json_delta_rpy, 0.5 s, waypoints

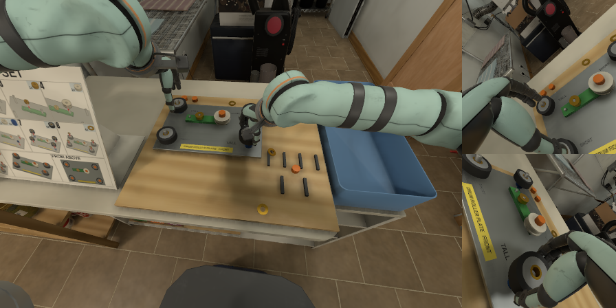R 522 11 76, -1 2 -100, 87 50 0, 51, tips 13 6 104, 18 70 105, 3 70 105. L 528 198 183, 0 0 -100, -99 -17 0, 69, tips 13 2 105, 18 -80 106, 3 -80 106. Base. Head 7 42. Camera 195 11 444, 56 9 -82, 12 -99 -3

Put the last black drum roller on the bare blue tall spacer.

{"right": {"position": {"x": 0.4, "y": -0.2, "z": -21.7}, "grip": 0.45, "thumb": {"thumb_x": 0.8, "thumb_y": 11.3, "thumb_z": -0.6}, "index": {"index_x": -1.0, "index_y": -8.2, "index_z": -1.2}, "middle": {"middle_x": 0.4, "middle_y": -3.1, "middle_z": -0.1}}, "left": {"position": {"x": 0.1, "y": -0.1, "z": -0.1}, "thumb": {"thumb_x": 0.1, "thumb_y": -0.8, "thumb_z": 0.0}, "index": {"index_x": 0.0, "index_y": -0.2, "index_z": 0.0}, "middle": {"middle_x": 0.0, "middle_y": 0.7, "middle_z": 0.0}}}
